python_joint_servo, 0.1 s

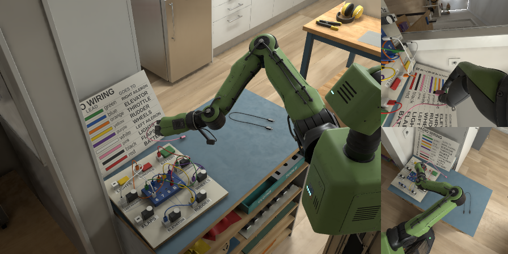R joints -25 107 129 -57 58, 516 -425 1099, 46 -67 -58, 88 40 23, 2, tips 15 34 124, 16 58 125, 7 45 62, -10 43 55. Torso joints 723. Base. Camera 469 539 1941, -5 -75 -66, -99 10 -4
arm.servo_j([-0.438, 1.863, 2.251, -0.991, 1.013])
arm.gripper.move(0.002)
arm.move_thumb(0.015, 0.034, 0.124)
arm.move_index(0.016, 0.058, 0.125)
arm.move_middle(0.007, 0.045, 0.062)
arm.move_ring(-0.010, 0.043, 0.055)
torso.move(0.723)
base.move(0.000, 0.000, 0.000)

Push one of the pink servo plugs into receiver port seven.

arm.servo_j([-0.431, 1.849, 2.259, -0.999, 0.998])
arm.gripper.move(0.000)
arm.move_thumb(0.015, 0.042, 0.122)
arm.move_index(0.017, 0.050, 0.123)
arm.move_middle(0.007, 0.045, 0.063)
arm.move_ring(-0.010, 0.043, 0.056)
base.move(-0.003, 0.000, 0.010)
